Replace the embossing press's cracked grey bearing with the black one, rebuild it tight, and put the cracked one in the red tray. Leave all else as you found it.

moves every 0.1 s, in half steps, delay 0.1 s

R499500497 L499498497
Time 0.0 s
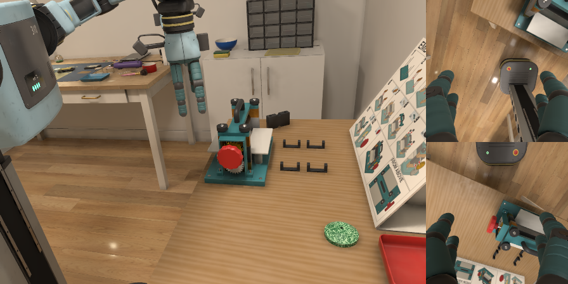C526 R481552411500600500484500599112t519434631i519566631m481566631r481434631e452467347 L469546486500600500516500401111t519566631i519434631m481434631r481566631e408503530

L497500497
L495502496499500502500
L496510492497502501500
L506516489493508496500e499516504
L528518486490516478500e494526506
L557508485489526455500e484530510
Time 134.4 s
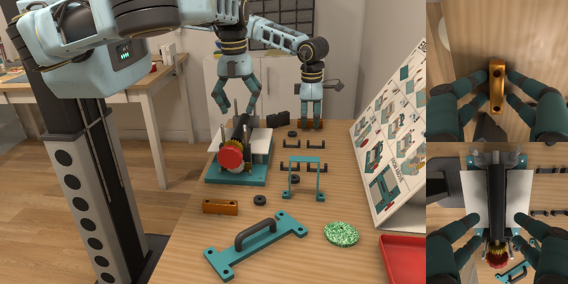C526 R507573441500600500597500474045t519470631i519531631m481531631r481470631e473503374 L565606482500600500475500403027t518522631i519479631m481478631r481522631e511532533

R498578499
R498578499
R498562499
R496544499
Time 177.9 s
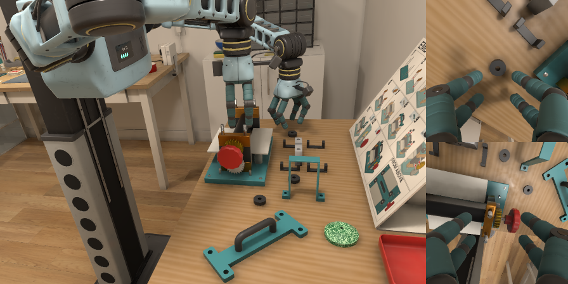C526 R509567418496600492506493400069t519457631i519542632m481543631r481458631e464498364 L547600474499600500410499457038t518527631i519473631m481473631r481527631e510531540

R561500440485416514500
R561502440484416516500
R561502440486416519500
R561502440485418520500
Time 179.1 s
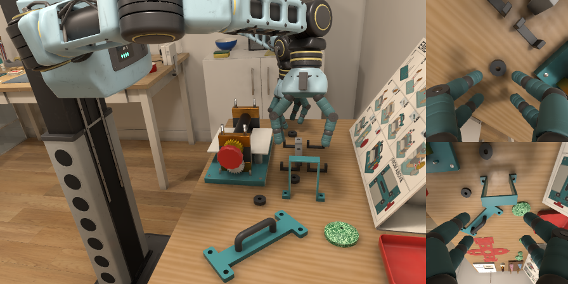C526 R536573392489593465596501471071t519456631i519544631m481544631r481457631e475506377 L547600474499600500410499457038t518527631i519473631m481473631r481527631e510531540

hold
R498502499
hold
hold
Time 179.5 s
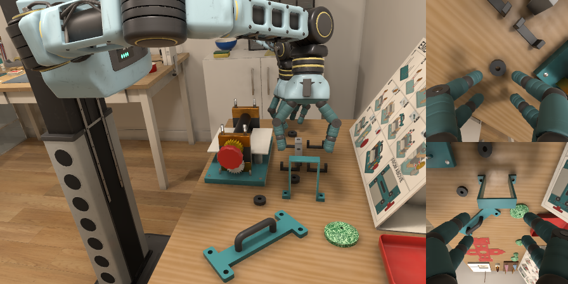C526 R536575392490593464596500473071t519456631i519544631m481544631r481457631e475506377 L547600474499600500410499457038t518527631i519473631m481473631r481527631e510531540

R498512499
R498526499498498499500
R496540499
R496546499
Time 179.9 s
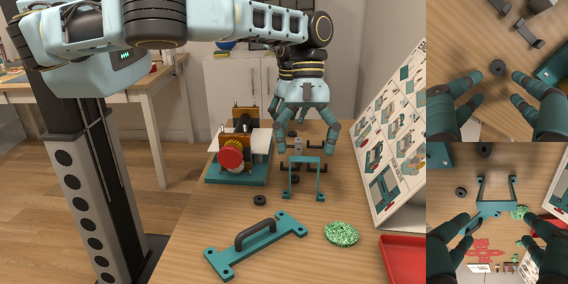C526 R536578391490593464596500474071t519456631i519544631m481544631r481457631e476508377 L547600474499600500410499457038t518527631i519473631m481473631r481527631e510531540

R497540501
R497530501
R497516501
hold
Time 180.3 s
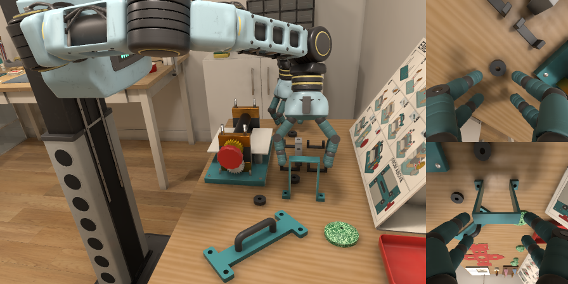C526 R536584391490593463597500474071t519456631i519544631m481544631r481457631e476510377 L547600474499600500410499457038t518527631i519473631m481473631r481527631e510531540

hold
Rt500505500i500495500m500494500r500506500
Rt500511500i500489500m500488500r500512500
Rt500511500i500489500m500488500
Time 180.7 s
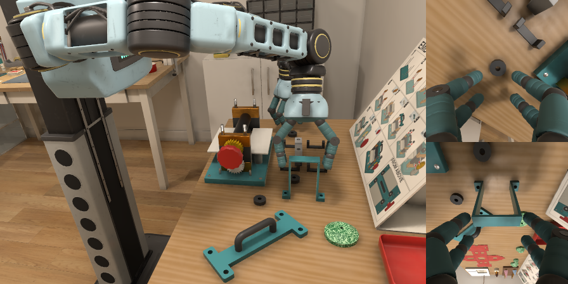C526 R536584392490593464597500474064t519461631i519540631m481540631r481461631e476510377 L547600474499600500410499457038t518527631i519473631m481473631r481527631e510531540

Rt500512500i500489500m500488500r500512500
Rt500499500i500501500m500488500r500512500
Rt500507498i500489498m500491498r500510498
Rt500521494i500465490m500472490r500528489
